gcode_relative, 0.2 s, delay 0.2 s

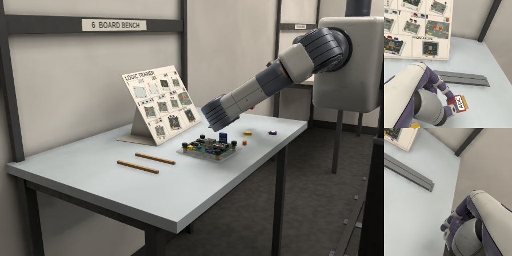R 471 -310 164, 0 0 -100, 100 0 0, 0, tips 21 44 80, 17 47 124, 6 44 74, -10 40 66, -23 39 60. L 487 -106 120, 30 -67 -68, -91 -41 0, 3, tips 15 -33 124, 16 -57 125, 7 -45 63, -10 -42 56, -22 -42 51. Base. Camera -324 1189 433, 64 -72 -27, -75 -66 0

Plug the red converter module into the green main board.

T2 G91 G1 X0.0 Y0.0 Z0.0 A0.0 B0.0 C0.0 S0.0
M100 (base) 0.0 0.0 -0.6
